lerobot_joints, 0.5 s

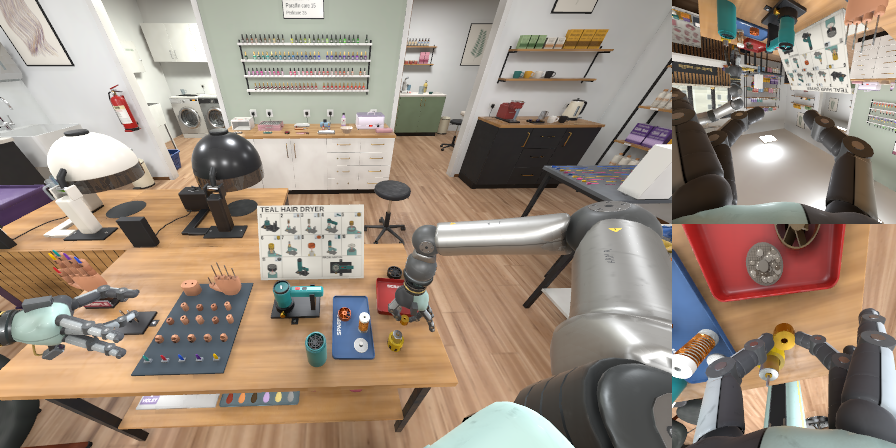R joints 98 70 -124 113 -65 -7 -107, 409 -396 67, -2 0 -100, -54 -84 1, 19, tips 0 -19 145, 23 85 143, 0 18 146, -23 79 145. L joints 81 70 -92 88 -31 55 -38, 583 265 294, 17 -92 -34, 98 17 0, 44, tips 0 31 145, 23 -101 131, 0 -30 147, -23 -101 131. Torso joints 767. Base. Head -24 36. Camera 134 -35 729, 74 -32 -59, -40 -92 0
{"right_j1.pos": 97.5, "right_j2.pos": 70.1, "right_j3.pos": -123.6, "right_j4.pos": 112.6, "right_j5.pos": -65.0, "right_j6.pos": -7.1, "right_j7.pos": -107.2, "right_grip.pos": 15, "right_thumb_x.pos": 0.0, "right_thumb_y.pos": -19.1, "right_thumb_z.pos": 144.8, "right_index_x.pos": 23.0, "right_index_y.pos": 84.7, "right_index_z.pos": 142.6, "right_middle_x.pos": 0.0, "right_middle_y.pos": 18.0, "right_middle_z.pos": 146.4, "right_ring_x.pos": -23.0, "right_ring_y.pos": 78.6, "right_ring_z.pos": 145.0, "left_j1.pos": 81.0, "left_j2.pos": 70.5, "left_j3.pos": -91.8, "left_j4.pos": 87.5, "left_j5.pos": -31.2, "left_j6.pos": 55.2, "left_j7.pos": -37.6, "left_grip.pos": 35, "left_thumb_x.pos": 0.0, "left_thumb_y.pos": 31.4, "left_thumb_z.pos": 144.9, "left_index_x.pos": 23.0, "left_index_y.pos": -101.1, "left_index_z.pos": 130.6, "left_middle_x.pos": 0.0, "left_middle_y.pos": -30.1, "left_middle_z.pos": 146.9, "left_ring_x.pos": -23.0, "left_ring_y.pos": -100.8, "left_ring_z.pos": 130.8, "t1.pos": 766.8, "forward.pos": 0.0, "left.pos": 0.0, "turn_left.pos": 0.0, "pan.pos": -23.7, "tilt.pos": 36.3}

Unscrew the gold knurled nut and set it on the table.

{"right_j1.pos": 88.7, "right_j2.pos": 70.5, "right_j3.pos": -121.0, "right_j4.pos": 108.9, "right_j5.pos": -60.2, "right_j6.pos": -10.7, "right_j7.pos": -108.9, "right_grip.pos": 4, "right_thumb_x.pos": 0.0, "right_thumb_y.pos": -7.8, "right_thumb_z.pos": 140.6, "right_index_x.pos": 23.0, "right_index_y.pos": 84.6, "right_index_z.pos": 142.7, "right_middle_x.pos": 0.0, "right_middle_y.pos": 1.9, "right_middle_z.pos": 140.2, "right_ring_x.pos": -23.0, "right_ring_y.pos": 78.2, "right_ring_z.pos": 145.1, "left_j1.pos": 80.9, "left_j2.pos": 70.5, "left_j3.pos": -91.8, "left_j4.pos": 87.5, "left_j5.pos": -31.1, "left_j6.pos": 55.2, "left_j7.pos": -37.7, "left_grip.pos": 35, "left_thumb_x.pos": 0.0, "left_thumb_y.pos": 31.4, "left_thumb_z.pos": 145.0, "left_index_x.pos": 23.0, "left_index_y.pos": -103.3, "left_index_z.pos": 128.4, "left_middle_x.pos": 0.0, "left_middle_y.pos": -30.0, "left_middle_z.pos": 147.0, "left_ring_x.pos": -23.0, "left_ring_y.pos": -103.1, "left_ring_z.pos": 128.6, "t1.pos": 768.0, "forward.pos": -0.1, "left.pos": -0.1, "turn_left.pos": 0.0, "pan.pos": -23.5, "tilt.pos": 36.3}
